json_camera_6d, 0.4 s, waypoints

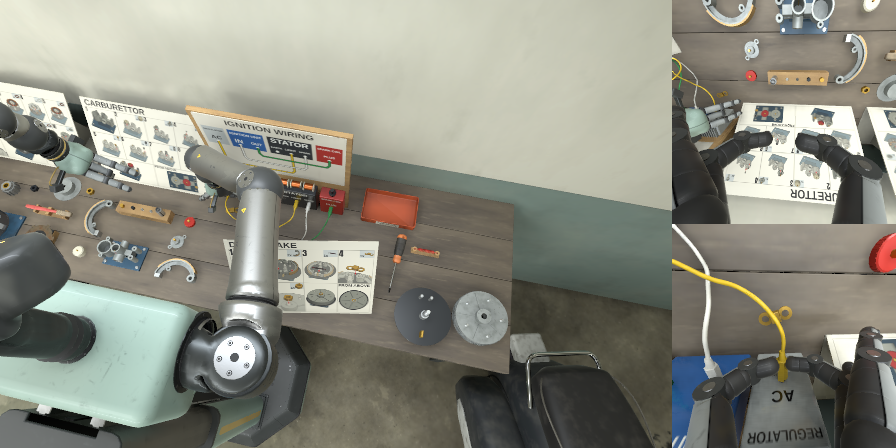R -371 -98 1276, -4 24 97, -99 -13 -2, 5, tips 0 -14 129, 23 88 141, 0 9 130, -23 78 145. L -650 -137 1032, 11 26 96, -96 -24 17, 23, tips 0 21 129, 23 -103 129, 0 -19 131, -23 -103 129. Base. Camera 1208, 0 -38 -93
{"right": {"position": [-0.371, -0.098, 1.276], "rotation": [-0.119, 0.963, -0.240, -0.992, -0.126, -0.015], "gripper": 0.005, "thumb": [0.000, -0.014, 0.129], "index": [0.023, 0.088, 0.141], "middle": [0.000, 0.009, 0.130], "ring": [-0.023, 0.078, 0.145]}, "left": {"position": [-0.650, -0.137, 1.032], "rotation": [-0.270, 0.936, -0.224, -0.957, -0.235, 0.171], "gripper": 0.023, "thumb": [0.000, 0.021, 0.129], "index": [0.023, -0.103, 0.129], "middle": [0.000, -0.019, 0.131], "ring": [-0.023, -0.103, 0.129]}, "base": [0.000, 0.000, 0.000]}

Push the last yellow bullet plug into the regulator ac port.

{"right": {"position": [-0.371, -0.110, 1.279], "rotation": [-0.080, 0.969, -0.232, -0.996, -0.089, -0.029], "gripper": 0.000, "thumb": [0.000, -0.002, 0.121], "index": [0.023, 0.089, 0.140], "middle": [0.000, -0.010, 0.118], "ring": [-0.023, 0.078, 0.145]}, "left": {"position": [-0.650, -0.138, 1.032], "rotation": [-0.270, 0.936, -0.224, -0.957, -0.235, 0.171], "gripper": 0.023, "thumb": [0.000, 0.021, 0.129], "index": [0.023, -0.103, 0.129], "middle": [0.000, -0.020, 0.131], "ring": [-0.023, -0.103, 0.129]}, "base": [0.000, 0.000, 0.000]}
